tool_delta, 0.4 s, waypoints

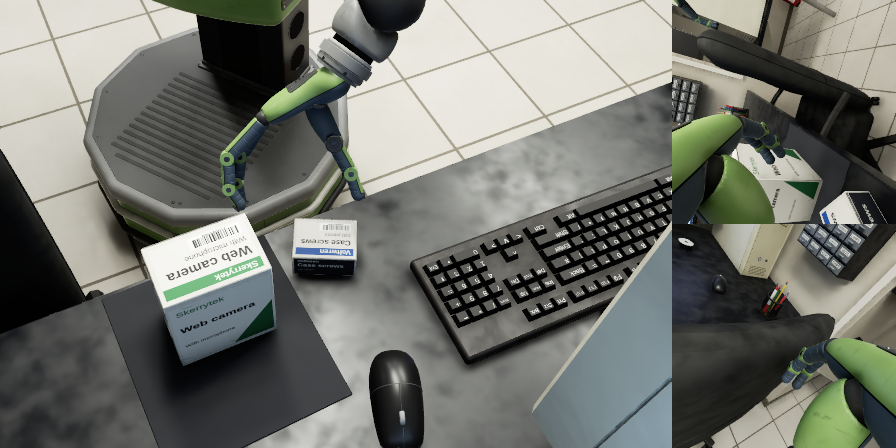R -583 571 606, 0 100 0, -48 0 -88, 118, tips 15 -28 141, 23 110 144, 6 110 144. L -27 711 541, 4 79 -61, 100 2 9, 118, tips 15 29 140, 23 -112 143, 6 -112 143. Camera 820, 2 82 58, 100 -2 0

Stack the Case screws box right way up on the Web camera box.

R500500500500500500500 L519537525504531512500t500500500m500500500
